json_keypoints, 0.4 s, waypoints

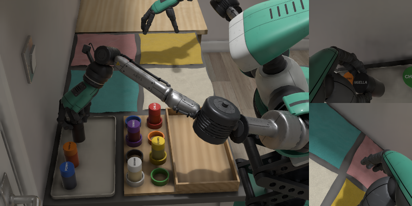R 498 -283 162, 0 0 -100, 100 0 0, 96, tips 15 -12 123, 21 106 124, 4 106 125, -13 107 122, -28 104 102. L 773 146 109, 0 0 -100, -88 -47 -1, 30, tips 15 -24 124, 24 -69 125, 6 -70 125, -10 -42 57, -22 -41 52. Base. Camera 617 1008 863, -6 -78 -63, -100 7 1
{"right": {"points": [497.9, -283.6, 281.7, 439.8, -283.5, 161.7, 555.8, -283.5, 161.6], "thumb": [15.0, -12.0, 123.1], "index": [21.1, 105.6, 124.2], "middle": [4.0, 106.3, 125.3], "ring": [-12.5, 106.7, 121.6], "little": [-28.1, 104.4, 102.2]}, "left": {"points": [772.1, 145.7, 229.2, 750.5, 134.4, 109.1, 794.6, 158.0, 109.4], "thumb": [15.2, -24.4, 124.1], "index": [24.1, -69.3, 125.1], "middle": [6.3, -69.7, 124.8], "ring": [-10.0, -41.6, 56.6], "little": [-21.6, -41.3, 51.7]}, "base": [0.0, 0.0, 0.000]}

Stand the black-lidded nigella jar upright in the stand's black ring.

{"right": {"points": [497.5, -282.9, 281.4, 439.4, -282.9, 161.5, 555.4, -282.9, 161.4]}, "left": {"points": [705.1, 192.3, 247.2, 689.6, 184.3, 127.1, 721.0, 201.1, 127.2], "thumb": [16.5, -44.2, 118.7], "index": [22.6, -58.1, 122.4], "middle": [6.0, -59.1, 121.1], "ring": [-10.0, -42.7, 56.0], "little": [-21.4, -41.8, 51.1]}, "base": [-0.2, 0.6, 0.000]}
